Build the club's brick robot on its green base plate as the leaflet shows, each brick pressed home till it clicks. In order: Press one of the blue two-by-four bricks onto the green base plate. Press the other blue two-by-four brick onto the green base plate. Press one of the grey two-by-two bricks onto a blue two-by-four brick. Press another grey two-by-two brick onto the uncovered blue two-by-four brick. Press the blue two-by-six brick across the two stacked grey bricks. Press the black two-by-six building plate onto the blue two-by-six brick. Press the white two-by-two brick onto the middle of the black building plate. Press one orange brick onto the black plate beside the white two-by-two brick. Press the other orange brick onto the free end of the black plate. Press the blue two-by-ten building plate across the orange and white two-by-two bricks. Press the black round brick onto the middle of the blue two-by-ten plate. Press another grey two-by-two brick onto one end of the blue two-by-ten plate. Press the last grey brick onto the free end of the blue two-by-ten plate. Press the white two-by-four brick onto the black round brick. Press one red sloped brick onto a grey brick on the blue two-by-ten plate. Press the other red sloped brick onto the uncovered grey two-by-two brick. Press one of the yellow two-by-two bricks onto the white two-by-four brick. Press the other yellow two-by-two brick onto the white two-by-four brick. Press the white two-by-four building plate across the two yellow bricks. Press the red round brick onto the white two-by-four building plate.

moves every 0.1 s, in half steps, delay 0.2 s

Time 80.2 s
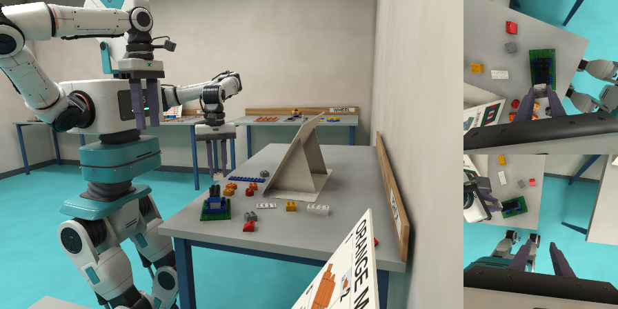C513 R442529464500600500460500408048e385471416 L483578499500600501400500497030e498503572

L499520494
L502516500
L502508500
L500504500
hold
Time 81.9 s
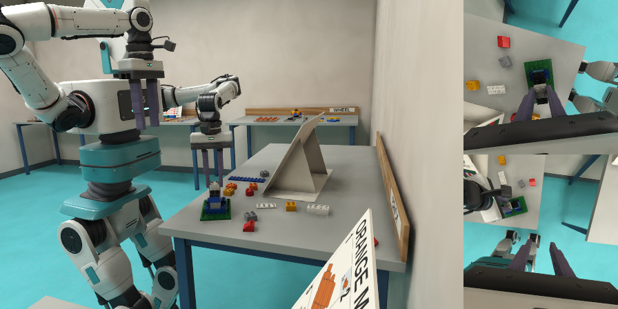C513 R442529464500600500460500408048e385471416 L482583496500600500400500498030e498506569

L500520500
L498522500
L498522500502502502500
hold
hold
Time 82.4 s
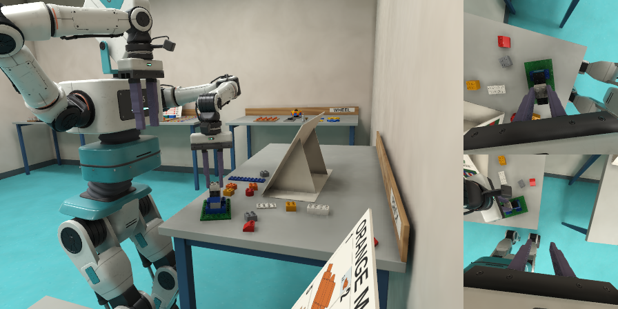C513 R442529464500600500461500408048e385471416 L482584496500600500400500498031e498507569

L500506500
L500500500500500502518
L500498500
hold
hold
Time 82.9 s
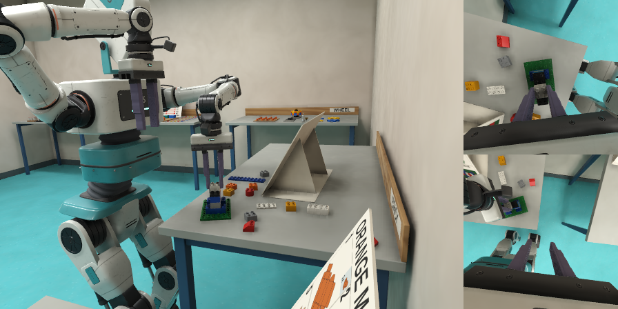C513 R442529464500600500460500408048e385471416 L482584496500600500400500498030e498507569

hold
hold
hold
hold
L505474507e499476506
L515452520500500498500e501466522
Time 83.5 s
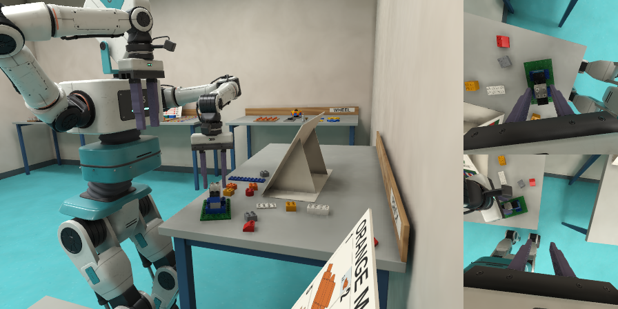C513 R442529464500600500461500408048e385471416 L482584496499600500400499499048e498507569

L539466554
L559496586
L570518598500498502500
L570530598
L570536596
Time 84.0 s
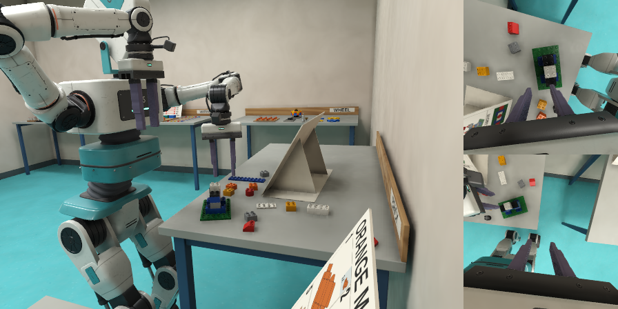C513 R442529464500600500461500408048e385471416 L494579513500600499400500498048e500504588

L570538596
L568540595e487514580
L563540587502498498500
L546538565
L527536539
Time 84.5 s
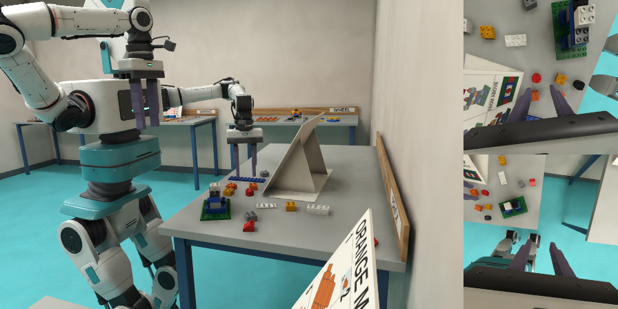C513 R442529464500600500461500408048e385470416 L513590539500600500400500497048e497509612

L514526516
L504514503500500500500
L500506500
hold
hold
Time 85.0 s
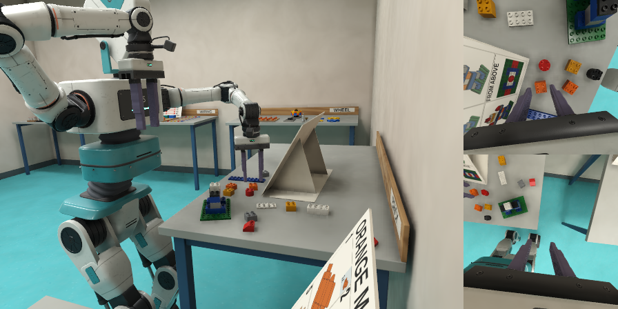C513 R442529464500600500460500408048e385470416 L516596544500600500400500497048e496512615

hold
L500516498
L500532496
L500530498
L500518500
L500508500
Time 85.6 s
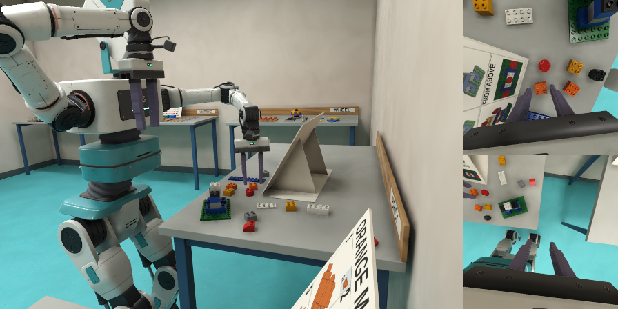C513 R442529464500600500460500408048e385470416 L516600544500600500400500497048e497515614

hold
hold
L500500500500500500460
L500500500500500500460
L500500500500500500460
L500500500500500500460
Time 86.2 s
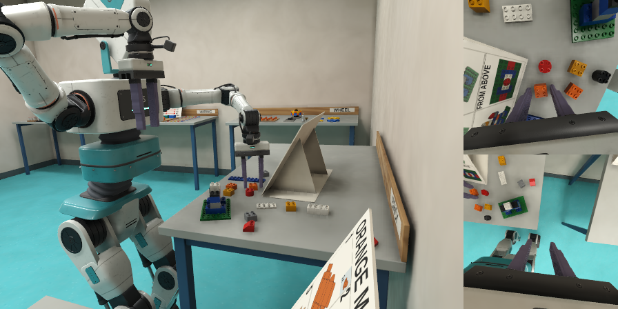C513 R442529464500600500461500408048e385470416 L516602544500600500400500497036e497515614

L500500500500500500469
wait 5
L495478495
L486456486
L467444464
L449442442
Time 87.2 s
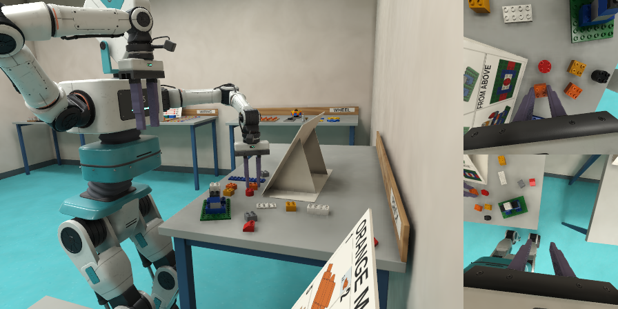C513 R442529464500600500460500408048e385470416 L515597542500600500400500497030e497513614

L439446431
L435452427e510470434
L433456425500502502500e508470429
L432458423e505476425
L432458423e501478421
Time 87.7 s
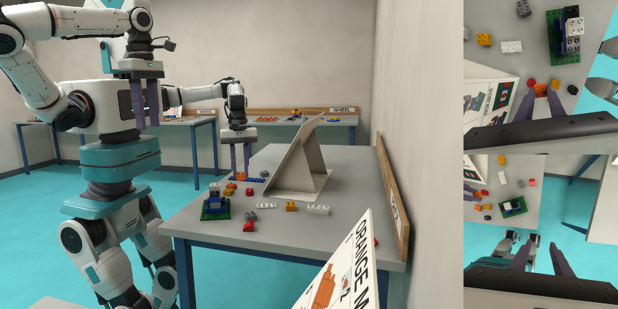C513 R442529464500600500460500408048e385470416 L499583524500600500400500498030e500506598

L435464427e495476422
L445480440
L458498455
L479514476498502500500
L495526493
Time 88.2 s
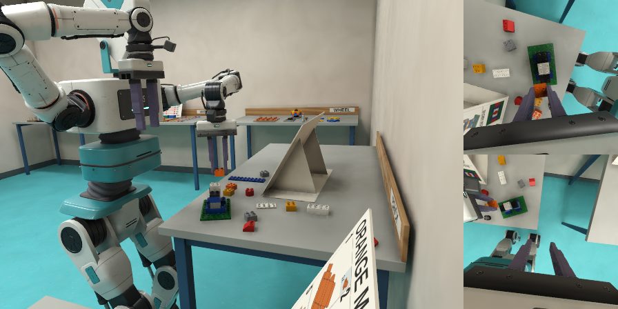C513 R442529464500600500460500408048e385470416 L484576507500600501400500498030e499501579

L500526500
L500520500
L500512500
L500508500
hold
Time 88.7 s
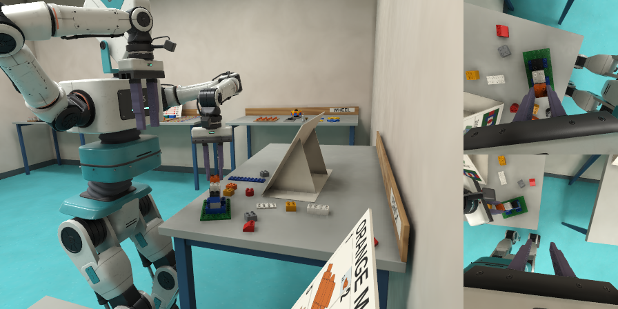C513 R442529464500600500461500408048e385470416 L482581505500600500400500499030e499504578

L500502500
hold
hold
L500506498500498500500
L500510496
L500508496
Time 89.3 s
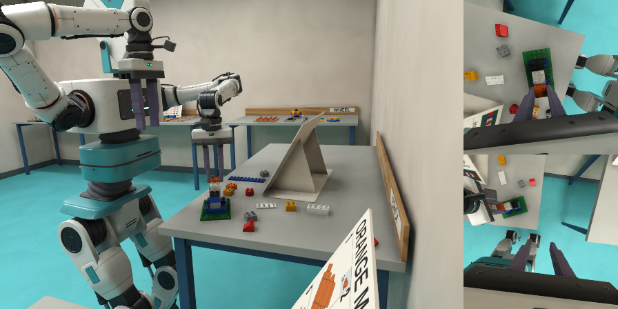C513 R442529464500600500460500408048e385470416 L482582505500600500400500498030e499505577

hold
L502502500
L504502500
L502502502
L500504504
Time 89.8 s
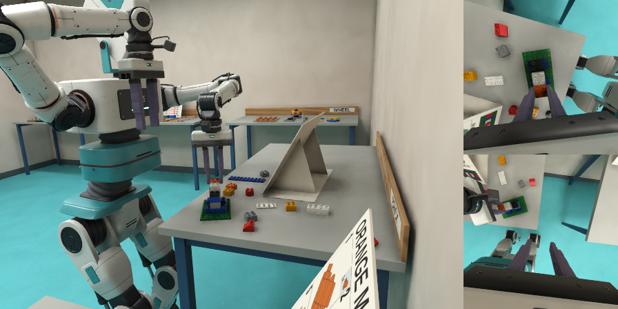C513 R442529464500600500460500408048e385470416 L482583504500600500400500498030e499505577

L500510502
L500518500
L500520500
hold
hold
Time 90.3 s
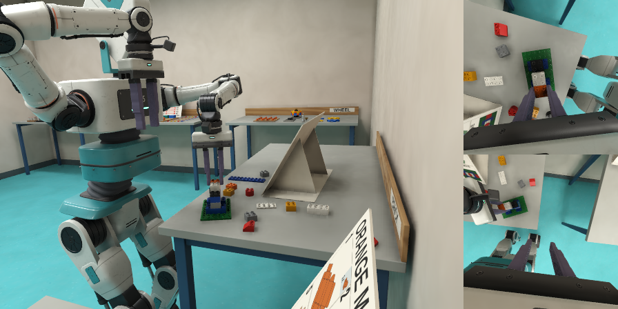C513 R442529464500600500461500408048e385470416 L482584504500600500400500498030e499506577

L500506500
L500500500502500500518
hold
L500500500500500500500
hold
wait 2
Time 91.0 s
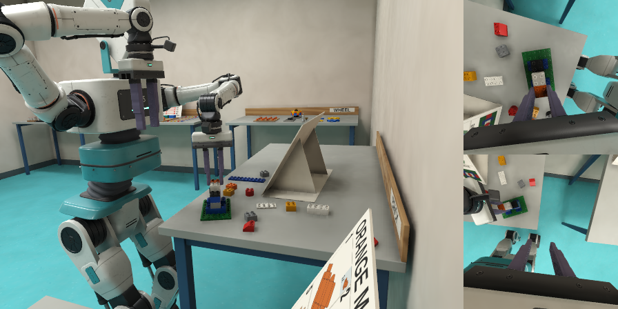C513 R442529464500600500460500408048e385470416 L482584504500600500400500498048e499506577

hold
hold
L503472510500504500500
L507452525500510500500
L520468564500528500500
L532498601500548500500
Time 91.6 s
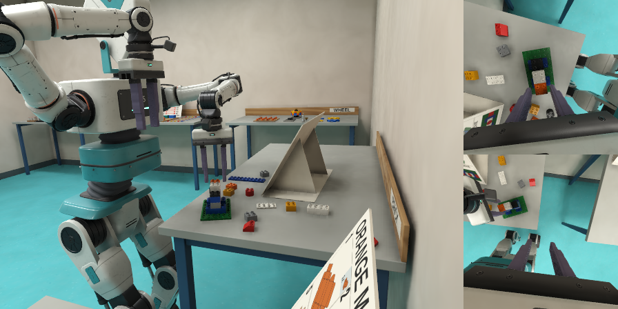C513 R442529464500600500461500408048e385470416 L483578509500600500400500504048e499503580

L538520616500562500500
L536536617502566500500
L533546609502560500500e481526607
L530554599502550502500e475526594
L522554568502528502500e481526561
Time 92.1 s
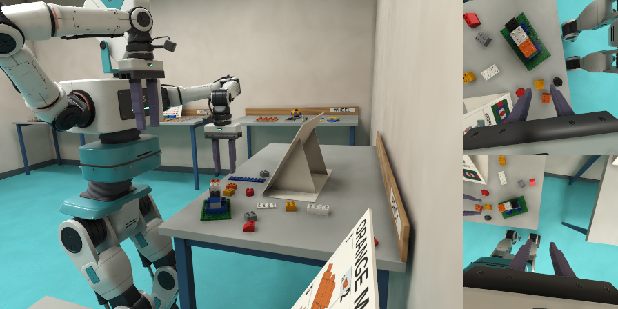C513 R442529464500600500461500408048e385470416 L492585537501600499415501552048e497508612

L510550535502510500500e491518525
L504534514e498510504
L500518504
hold
L500502498
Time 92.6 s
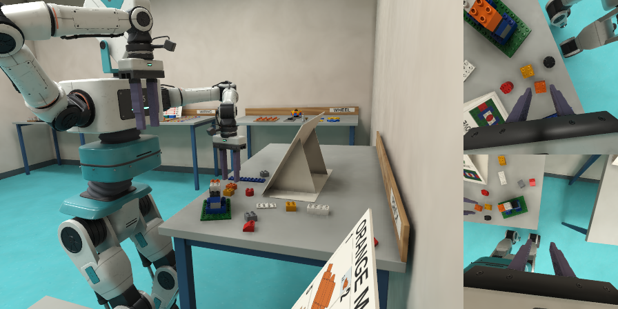C513 R442529464500600500461500408048e385470416 L495596547500600500423500563048e494512620

L502500498
hold
L500502500
L500518500
L500532500
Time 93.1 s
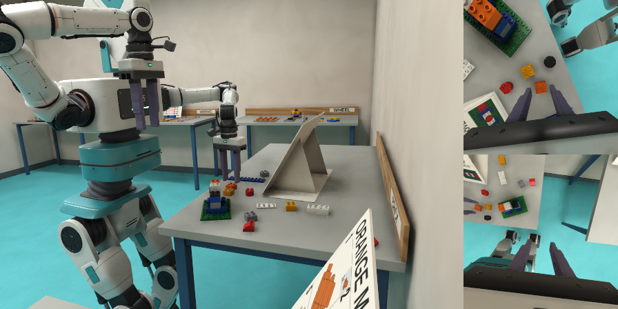C513 R442529464500600500461500408048e385470416 L495596547500600500423500563048e495513620

L500528500
L500518500
L500510500
hold
hold
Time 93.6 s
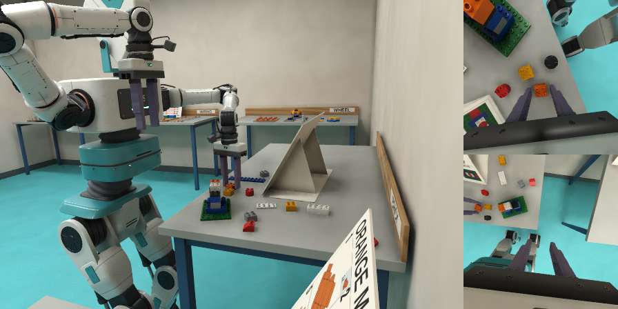C513 R442529464500600500460500408048e385470416 L495602547500600500422500563048e495516619

L500500500500500500460
L500500500500500500460
L500500500500500500460
hold
L498500500500500500460
L500500500500500500490
L500500500500500500490
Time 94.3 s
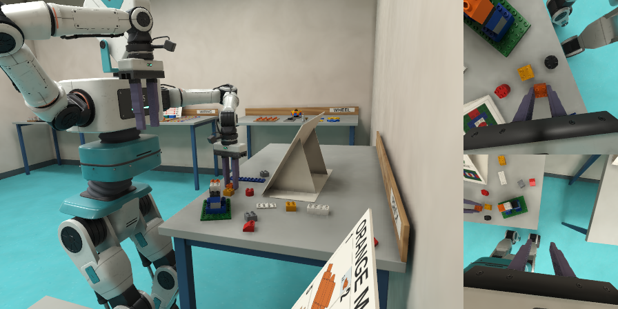C513 R442529464500600500461500408048e385470416 L495602547500600500422500563030e495516619

L500500500500500500490
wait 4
L500472500
L500444498500496500500
L496418486500486500500
L492406469500476500500
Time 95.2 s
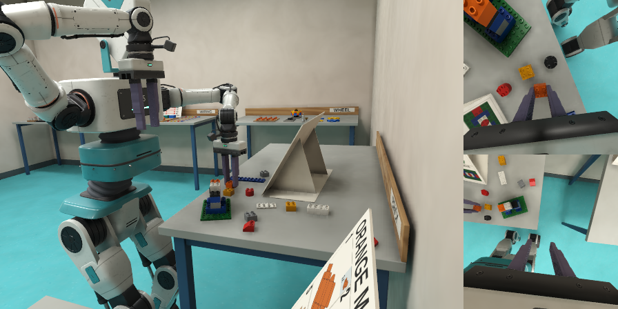C513 R442529464500600500461500408048e385470416 L495594546500600500421500561030e495513620

L487414441500468500500e515456444
L482434416500462502500e520458415
L478458398500458500500e520468395
L475476390500456500500e515482387
L474486386498456500500e507488386
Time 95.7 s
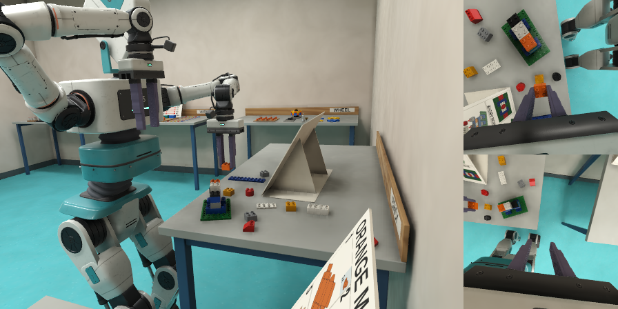C513 R442529464500600500460500408048e385470416 L491575525500600501405500531030e499503602

L474492384498460500500e497492388
L476496384498466498500e487492389
L477498390498474498500
L479508410498486498500
L486520433
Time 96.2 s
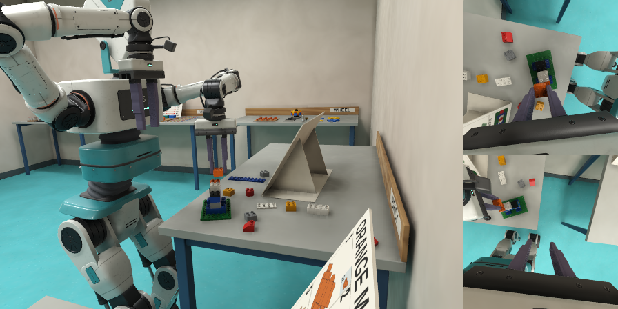C513 R442529464500600500460500408048e385470416 L484574494500600501400500499030e497500570

L496528464
L499530490498500500500
L500524502
L502518502
L500514500
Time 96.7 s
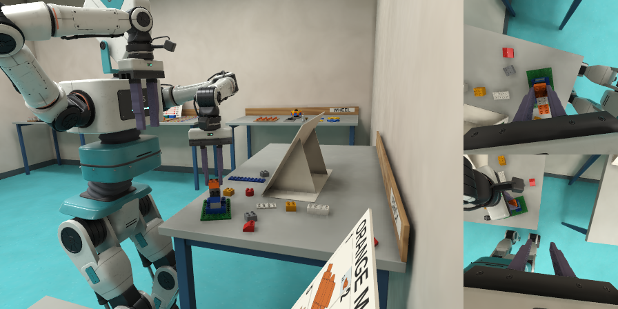C513 R442529464500600500461500408048e385470416 L483580488500600500400500498030e495504562

L500510500
hold
hold
hold
L500504502
L500510504
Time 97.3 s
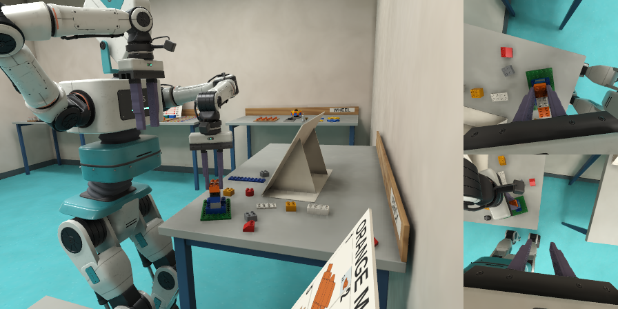C513 R442529464500600500460500408048e385470416 L483582488500600500400500499030e495505561

L498508504
L498504502
L502502500
L504502500
L502500498
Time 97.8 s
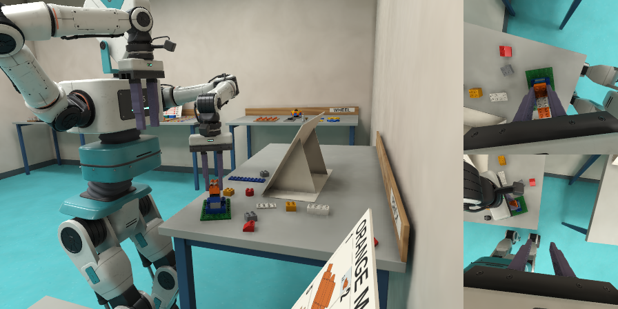C513 R442529464500600500460500408048e385470416 L483584489500600500400500499030e495506562

L500502496
L498510498
L498518502
L498518502
L498514502
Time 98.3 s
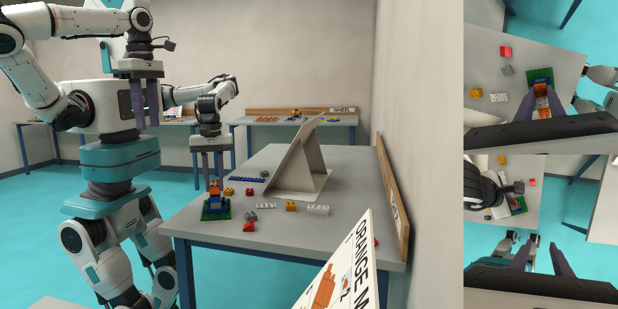C513 R442529464500600500461500408048e385470416 L483585488501600500400501498031e495506562

hold
hold
L498506502
L498500502500500500518
L498498502
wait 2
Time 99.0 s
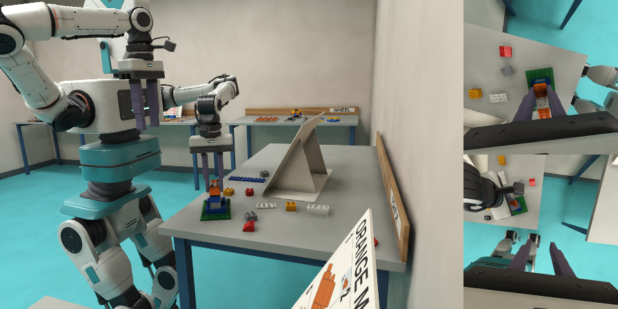C513 R442529464500600500460500408048e385470416 L483584489501600500400501498048e495506562

hold
hold
L503476506
L506454517500500502500
L518456552
L531474589
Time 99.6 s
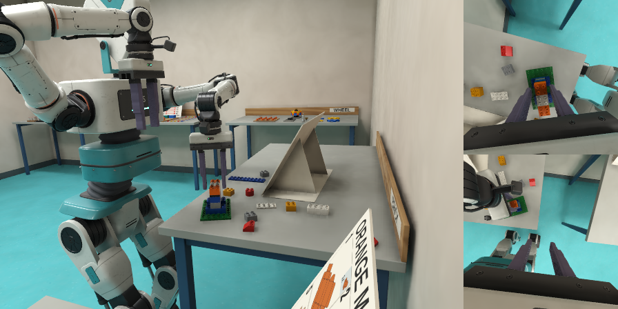C513 R442529464500600500461500408048e385470416 L483579490500600500400500498048e496504564

L539494606500496500500
L539510610502490500500
L537518610502472500500e505502608
L537518610502454500500e495498609
L537518608502440500500
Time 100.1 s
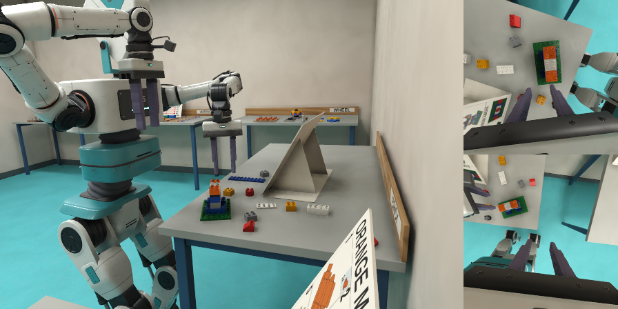C513 R442529464500600500461500408048e385470416 L494578521500600499401500483048e500502593

L537518604500430502500
L536518600500428502500
L536518600502428500500
L536518602502430500500
L537520606502436500500
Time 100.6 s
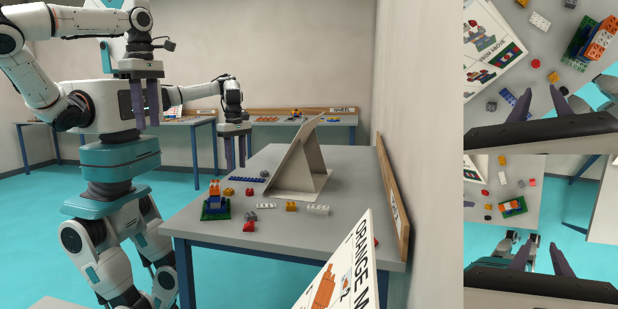C513 R442529464500600500460500408048e385470416 L504583550500600499433500426048e493506621

L535528605502452500500e454516574
L533536593502468500500e457514562
L523540562500484500500
L512542531
L503530512
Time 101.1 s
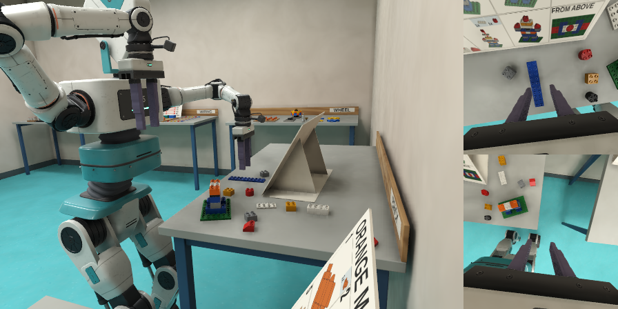C513 R442529464500600500460500408048e385471416 L511591572500600499461499408048e482511640

L500516502
L500506500
L500502500
hold
hold
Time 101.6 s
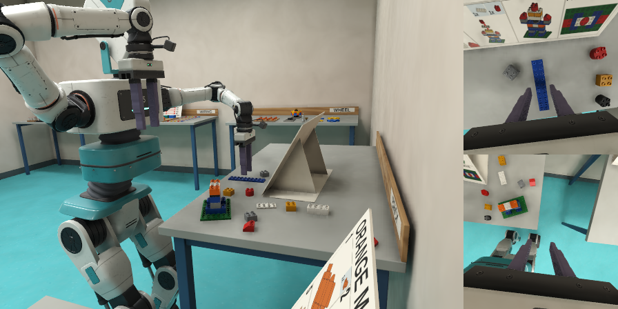C513 R442529464500600500460500408048e385471416 L512596574500600500461500408048e481512641

L500520498
L500538498
L500532500
L500516500
hold
hold
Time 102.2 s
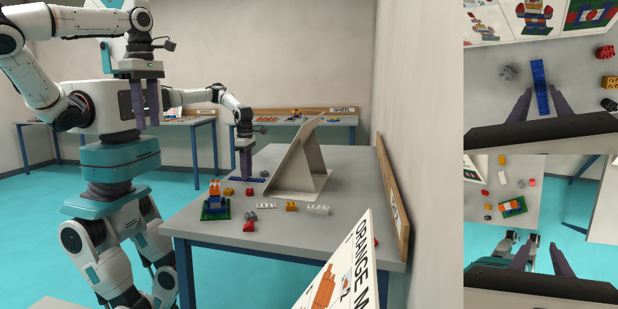C513 R442529464500600500461500408048e385471416 L512602573500600500461500408048e482514640

L500500500500500500460
L500500500500500500460
L500500500500500500460
L500500500500500500460
L500500500500500500475
hold
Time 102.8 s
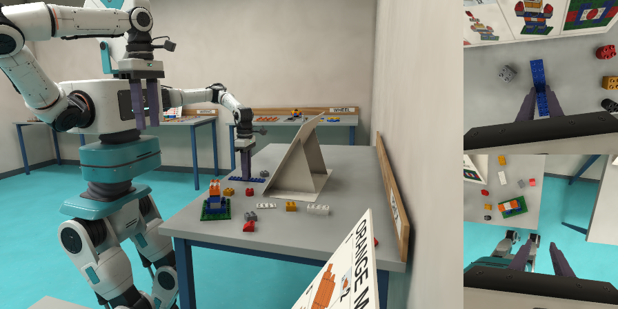C513 R442529464500600500460500408048e385471416 L512602573500600500461500408025e482514640

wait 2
L494480485
L488462463500502500500
L478452436502516500500
L471450413500532500500e541470437
L466450401500544500500e543466424
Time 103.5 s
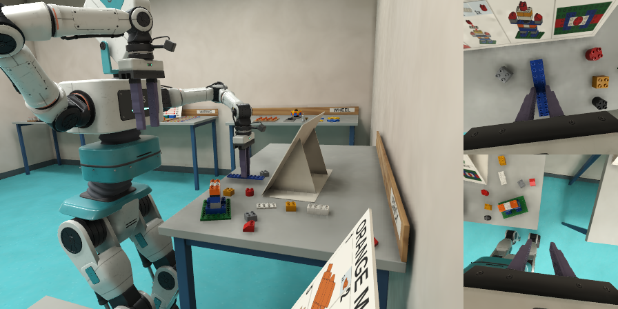C513 R442529464500600500460500408048e385471416 L508594563500600500453500412025e486512635

L464450398500554500500
L464452398500562502500
L466454397498564502500
L463458396498564500500
L459462394498564500500
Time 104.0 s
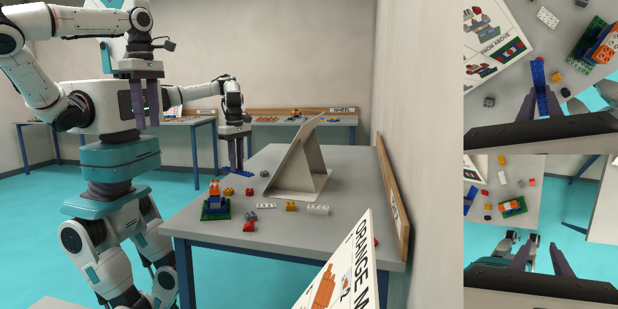C513 R442529464500600500461500408048e385470416 L499582537500600501417500444025e497504612

L457466394500560500500
L457472394500552500500e501480393
L455478397498538500500
L454486403498526500500
L465502424
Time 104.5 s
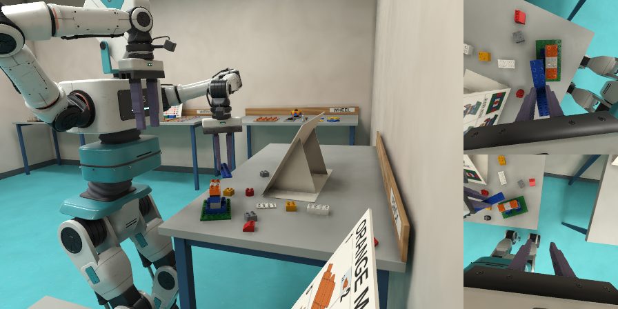C513 R442529464500600500461500408048e385470416 L487573505500600501400500495025e499499582

L478516450
L491522477498500500500
L499520494
L500516502
L500510502
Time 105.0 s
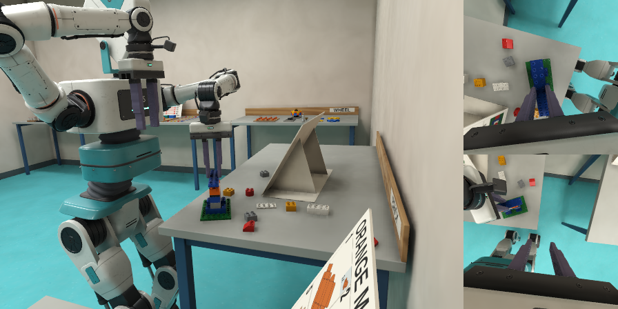C513 R442529464500600500461500408048e385470416 L482576496500600500400500498025e497501569

hold
hold
L500500500
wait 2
L500506500
L500510500
L500508502
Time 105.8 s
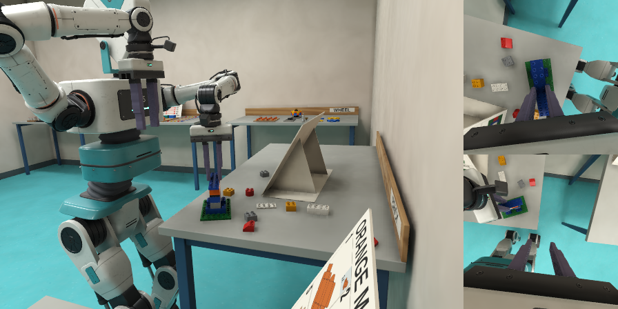C513 R442529464500600500460500408048e385470416 L482578496500600500400500498025e497502569

hold
hold
L502502500
L502502498
L498504498
L498514498
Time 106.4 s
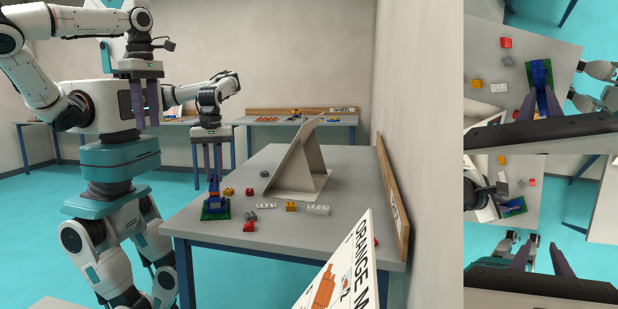C513 R442529464500600500461500408048e385470416 L482579496500600500400500498025e497503569

L500524500
L500532500
L500538502
hold
hold
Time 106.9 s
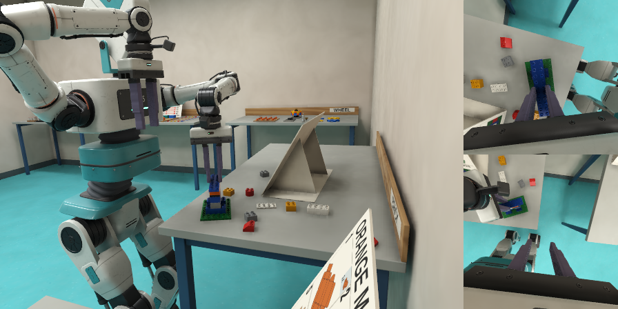C513 R442529464500600500461500408048e385470416 L482580496501600500400501498025e497503569

hold
L500516500
L500502500500500500523
L500500500
hold
hold
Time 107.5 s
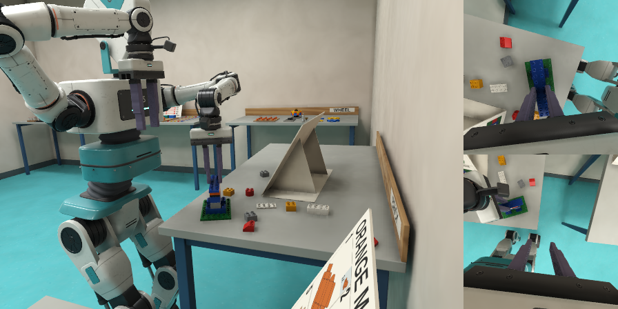C513 R442529464500600500460500408048e385471416 L482580496500600500400500498025e497503569

L500500500
hold
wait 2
L499476506
L496454521500504500500
L492448553500512500500
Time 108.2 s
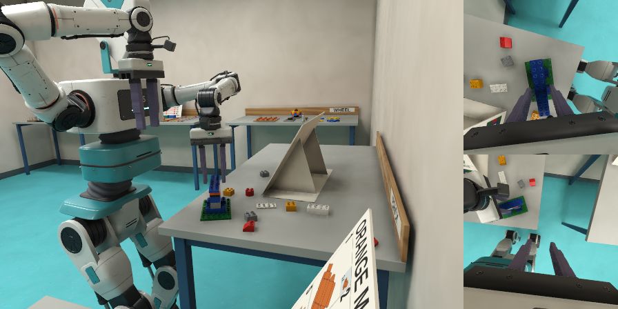C513 R442529464500600500461500408048e385470416 L482578497500600500400500498048e497502570

L488460584502522502500
L486490600502528502500
L488522604500532500500
L492552598500534500500e503524590
L492572588502532502500
